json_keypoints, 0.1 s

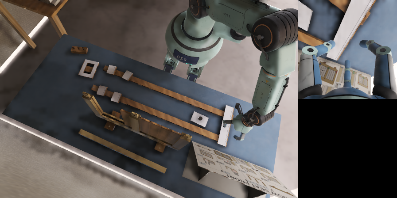R 343 375 70, -1 1 -100, -3 100 1, 70, tips 0 -43 147, 37 22 147, -37 22 146. Base. Camera 740 23 1026, -36 -12 -92, -38 92 3
{"arm": {"points": [344.1, 374.0, 189.7, 344.7, 330.2, 69.4, 341.9, 419.8, 70.1], "thumb": [0.0, -42.7, 146.7], "index": [37.4, 21.5, 146.8], "middle": [-36.6, 21.6, 146.3]}, "base": [0.0, 0.0, 0.000]}

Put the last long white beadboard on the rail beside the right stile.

{"arm": {"points": [343.8, 374.2, 190.1, 344.3, 333.9, 69.7, 341.8, 416.5, 70.4], "thumb": [0.0, -55.7, 146.7], "index": [26.4, 15.5, 146.8], "middle": [-26.6, 14.6, 146.3]}, "base": [0.0, -0.1, 0.000]}
